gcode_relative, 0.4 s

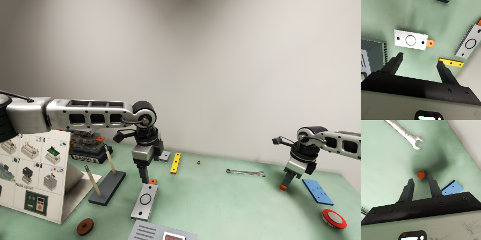R 558 -321 54, 0 0 -100, 81 -58 0, 36. L 440 180 141, 0 0 -100, 100 -2 0, 88. Base. Camera 129 17 525, 85 17 -50, 19 -98 0

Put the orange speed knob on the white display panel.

T1 G91 G1 X0.3 Y-0.2 Z-4.2
